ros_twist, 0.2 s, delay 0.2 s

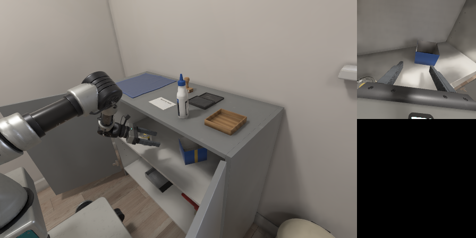R 624 160 137, 77 -38 -51, -46 -89 -3, 91. Camera 199 -533 730, 57 65 -51, 72 -69 -7

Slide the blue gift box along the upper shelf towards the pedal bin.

twist: {linear: {x: 0.162, y: 0.021, z: -0.107}, angular: {x: -0.08, y: 0.15, z: -0.07}}
gripper: {position: 0.091}
